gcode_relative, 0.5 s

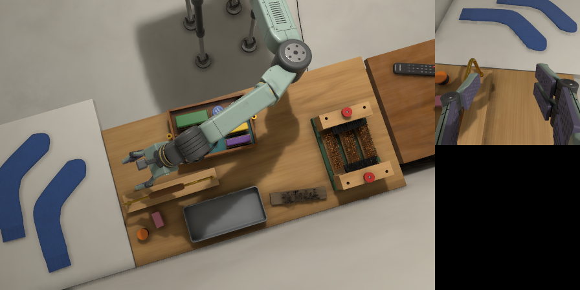R 718 -527 973, 1 -77 -64, -100 -2 1, 70. Base. Camera 817 -311 1923, -10 4 -99, 34 94 0

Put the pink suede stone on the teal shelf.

G91 G1 X3.2 Y-28.7 Z-0.2 A0.4 B0.4 C0.4 S70.1
